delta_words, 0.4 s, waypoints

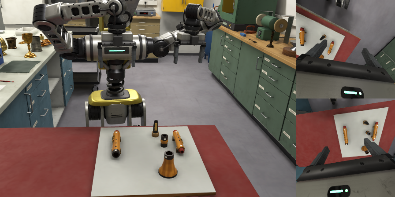R -108 302 1030, 0 100 0, 98 0 19, 110. L 187 329 1209, -3 100 -2, 95 4 31, 110. Camera 643, 1 39 92, 100 -3 0

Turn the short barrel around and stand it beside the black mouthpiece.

R right 0 L right 33 down 17 near 12 tipnear 2 ccw 27 tipleft 10
